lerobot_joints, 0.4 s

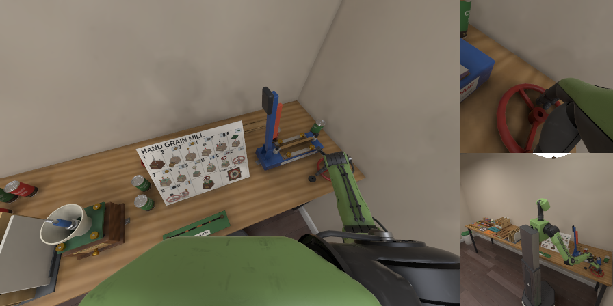R joints 6 34 78 -70 72, 462 -501 21, 3 1 -100, 34 -94 0, 96, tips 15 -11 123, 23 105 124, 6 106 126, -10 41 66. Torso joints 853. Base. Head 0 58. Camera 119 0 734, 53 0 -85, 0 -100 0
{"j1.pos": 6.1, "j2.pos": 34.2, "j3.pos": 78.0, "j4.pos": -70.0, "j5.pos": 71.5, "grip.pos": 100, "thumb_x.pos": 14.7, "thumb_y.pos": -11.5, "thumb_z.pos": 122.9, "index_x.pos": 23.5, "index_y.pos": 105.3, "index_z.pos": 124.5, "middle_x.pos": 6.1, "middle_y.pos": 106.2, "middle_z.pos": 125.7, "ring_x.pos": -9.8, "ring_y.pos": 40.5, "ring_z.pos": 66.0, "t1.pos": 852.9, "forward.pos": 0.0, "left.pos": 0.0, "turn_left.pos": 0.0, "pan.pos": 0.0, "tilt.pos": 57.9}

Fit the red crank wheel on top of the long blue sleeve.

{"j1.pos": 5.8, "j2.pos": 34.1, "j3.pos": 77.6, "j4.pos": -68.6, "j5.pos": 71.6, "grip.pos": 100, "thumb_x.pos": 14.8, "thumb_y.pos": -11.4, "thumb_z.pos": 122.9, "index_x.pos": 23.0, "index_y.pos": 105.2, "index_z.pos": 124.6, "middle_x.pos": 6.1, "middle_y.pos": 106.8, "middle_z.pos": 125.5, "ring_x.pos": -9.8, "ring_y.pos": 40.4, "ring_z.pos": 65.3, "t1.pos": 852.9, "forward.pos": 0.0, "left.pos": 0.0, "turn_left.pos": 0.0, "pan.pos": 0.0, "tilt.pos": 57.9}
